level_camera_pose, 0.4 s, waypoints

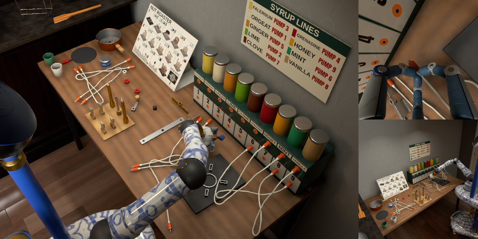R 142 1284 975, 42 82 39, -59 57 -57, 7, tips 0 -13 130, 10 4 133, -9 4 133. Base. Camera 1324, 0 76 65, 100 0 0
R536821494542582539441557443007t500500500i500500500m500500500 B500500500

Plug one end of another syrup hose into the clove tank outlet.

R547804492544582536437557447000t500508497i484492488m516492487
